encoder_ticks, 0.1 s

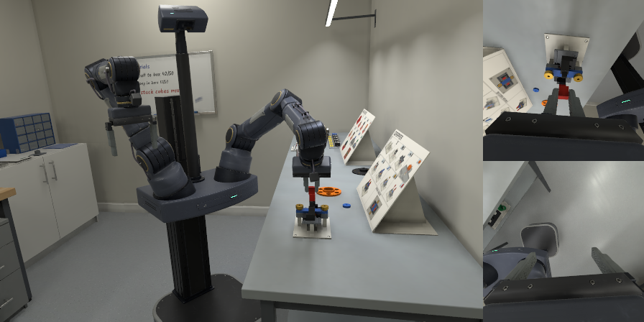R joints -4 -18 -8 106 -23 91 -4, 270 -344 328, 0 0 -100, 0 -100 0, 110. L joints -12 65 20 48 -46 109 -18, 547 108 154, -33 38 -86, -76 -65 1, 19. Torso joints 498. Base. Camera 1223 -666 511, -78 58 -25, 61 79 -6
2001,1844,1952,3250,1791,3079,1998,110,1909,2791,2271,2589,1528,3284,1847,19,498,0,0,2048

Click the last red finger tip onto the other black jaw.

2001,1844,1952,3249,1791,3079,1997,110,1906,2797,2269,2585,1525,3277,1844,0,498,0,0,2048
